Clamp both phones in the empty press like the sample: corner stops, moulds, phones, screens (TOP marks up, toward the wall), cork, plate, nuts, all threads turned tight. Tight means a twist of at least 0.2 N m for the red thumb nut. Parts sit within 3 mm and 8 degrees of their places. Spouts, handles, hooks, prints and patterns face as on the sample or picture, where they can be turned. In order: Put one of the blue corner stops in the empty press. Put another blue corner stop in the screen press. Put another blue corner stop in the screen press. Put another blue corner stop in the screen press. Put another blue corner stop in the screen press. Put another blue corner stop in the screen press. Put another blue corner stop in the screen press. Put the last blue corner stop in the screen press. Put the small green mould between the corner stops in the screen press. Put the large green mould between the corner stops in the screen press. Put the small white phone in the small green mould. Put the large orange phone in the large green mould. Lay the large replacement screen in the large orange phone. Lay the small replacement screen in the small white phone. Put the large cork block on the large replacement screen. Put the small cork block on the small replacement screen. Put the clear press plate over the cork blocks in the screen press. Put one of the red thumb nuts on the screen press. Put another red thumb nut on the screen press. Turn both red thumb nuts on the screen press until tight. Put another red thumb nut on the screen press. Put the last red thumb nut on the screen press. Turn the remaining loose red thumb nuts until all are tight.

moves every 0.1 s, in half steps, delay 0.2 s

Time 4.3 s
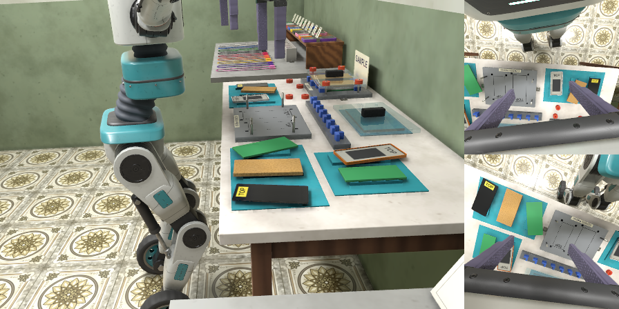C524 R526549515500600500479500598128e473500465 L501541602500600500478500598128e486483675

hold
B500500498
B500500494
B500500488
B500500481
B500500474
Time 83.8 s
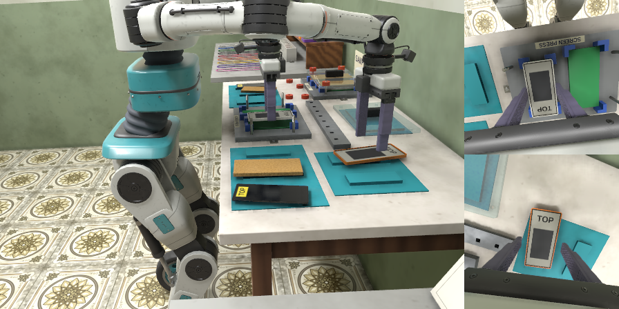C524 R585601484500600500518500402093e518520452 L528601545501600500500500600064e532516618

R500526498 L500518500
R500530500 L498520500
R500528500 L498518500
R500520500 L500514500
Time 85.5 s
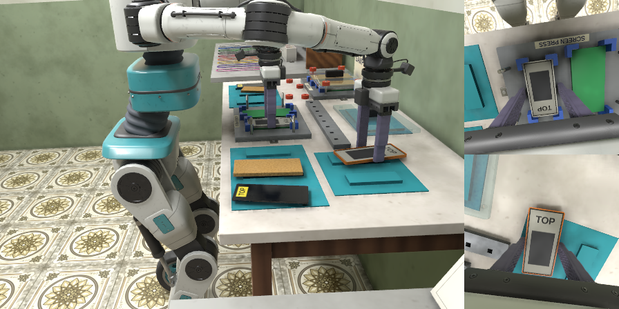C524 R584607483500600499518500402076e518523452 L528604545500600500500500600076e532517618

R470418549500504500500 L498432548500466502500
R458430567500504500500 L495450572500450502500
R450456577500504500500 L495472590500440500500
R448478580502504502500 L494490596502436500500e471480591
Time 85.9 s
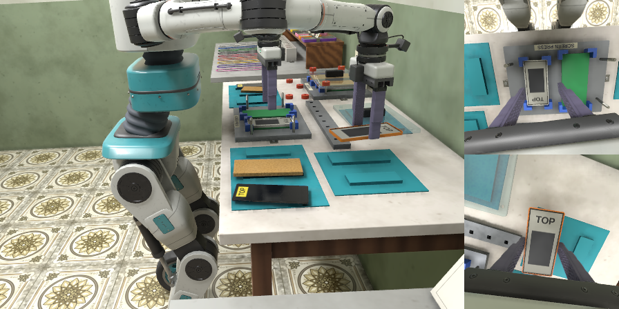C524 R578590493501600499515499401076e517515451 L528589555500600499476501597076e530510629

R448494582502504502500 L494498596502434502500
R448498582500504500500e513488524 L494500596502432502500
R446500584500504500500e515482530 L494500598502432500500
R446500582500506502500 L494500598502434500500
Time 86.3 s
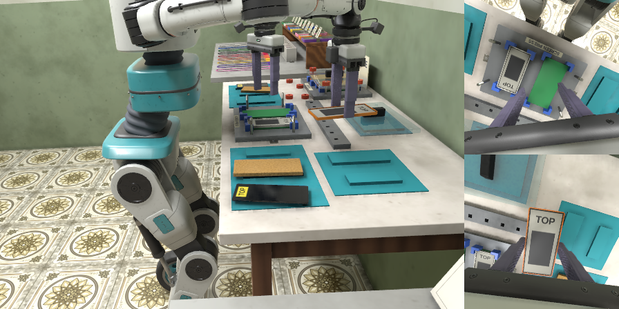C524 R567587511501600500512500401076e519512454 L527588576500600499432500573076e522507650

R448500580 L494500598500434500500
R448498582502504500500 L494502598500434500500
R448498582502504500500 L494500598502434500500
R448498582500504500500 L494500596502434502500e419512569
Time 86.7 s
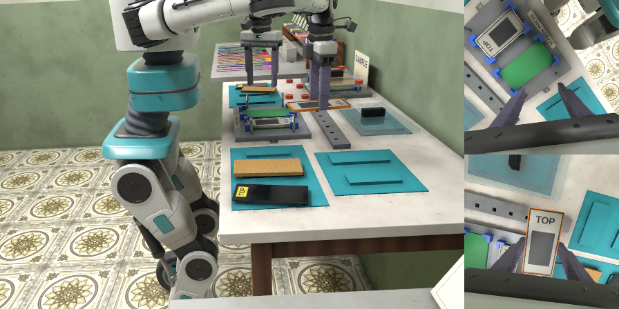C524 R557587527500600499509499400076e523510463 L526588594500600499407501537076e508509670

R448500582500506500500 L494500596502434500500e414514562
R448500582 L494500598502434500500
R448500582502504500500 L494500598502434500500
R448500582502504502500 L494500598502434500500
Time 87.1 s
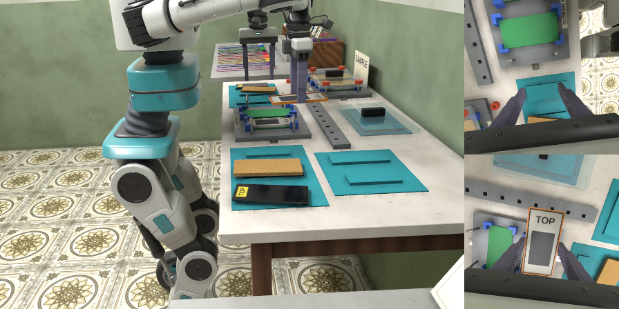C524 R544587548500600499505499400076e527508476 L525588618500600499402500481076e489513685

R448512580500504502500 L494500598502434500500
R450526579500506500500 L496500598502434500500
R458544567 L496502596502434500500
R468554551502502500500 L494504596502434500500
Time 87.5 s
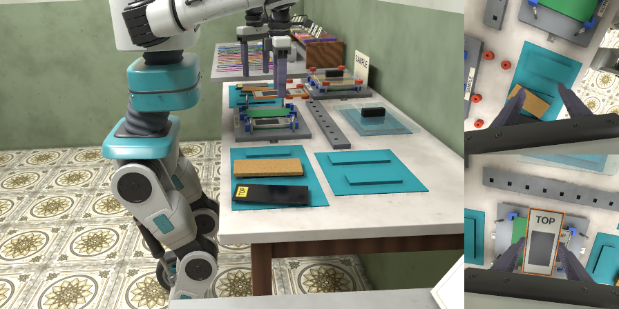C524 R534589563500600499502499400076e530509492 L524588637500600499420500441076e469521692

R483546528 L494516596502434500500
R493530511 L494532596500434500500
R498514502 L495550592500436500500
L496560586502442500500e464520496
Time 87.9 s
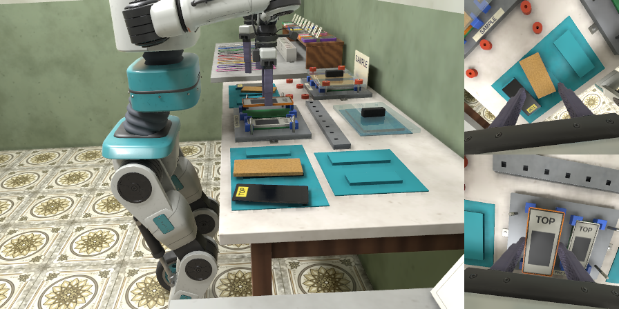C524 R528599573500600500500500400076e530514500 L523591658500600499459500409076e454527693

L496548564502458500500
L499530540502474500500
L500514518502486500500
L502504504
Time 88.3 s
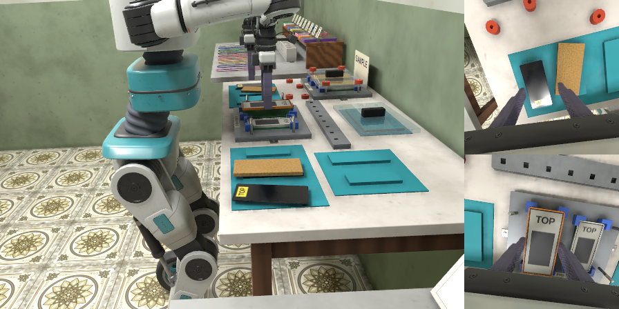C524 R528600573500600500500500400076e530514500 L522601675500600499496499400076e449529693

hold
R500500500
hold
hold
R500504500500502500500
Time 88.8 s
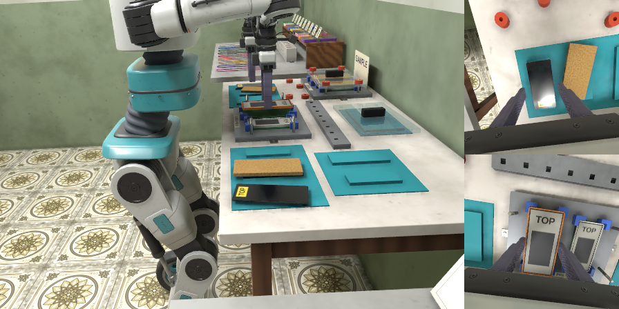C524 R528600573500600500500500400076e530514500 L522603676500600500500500400076e449529693

R502512500
R502520500
R500522500
R500520500
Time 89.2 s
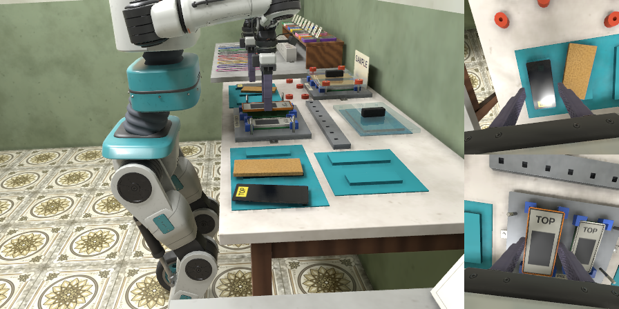C524 R529604573499600500499500400076e531516500 L522603676500600500500500400076e449529693

R500514500
R500506500
hold
hold
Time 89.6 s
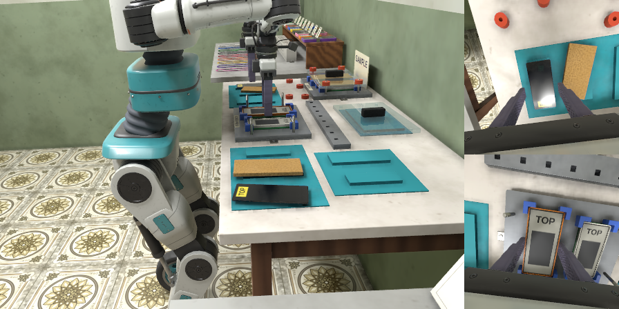C524 R529606573500600500499500400076e531518501 L522602676500600500500500400076e449529693

R500502500500500500512
hold
hold
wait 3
R500490500
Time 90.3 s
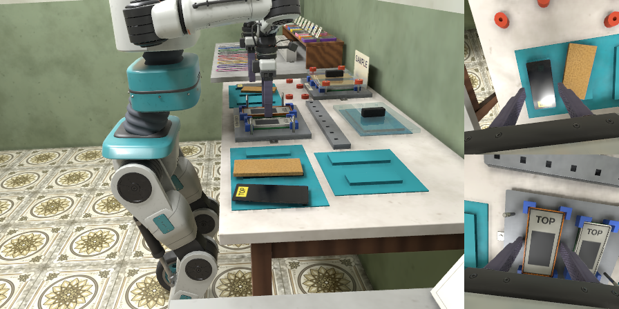C524 R529606573500600500499500400088e531518501 L522603676500600500500500400076e449529693

R500472500
R499460490
R497456473500502500500
R496466447
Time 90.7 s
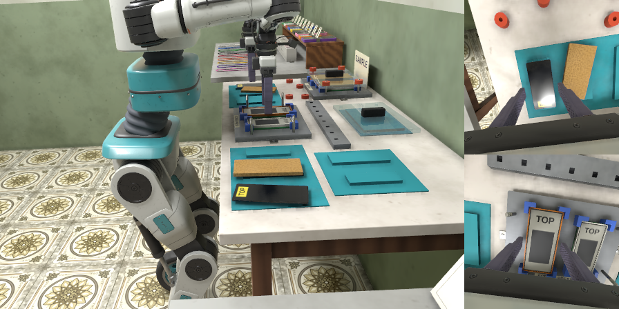C524 R528600571500600500499500400088e531515499 L522603676500600500500500400076e449529693

R496484417500504500500
R492498396e488484400
R491502388500504500500e479484393
R492500386498504500500
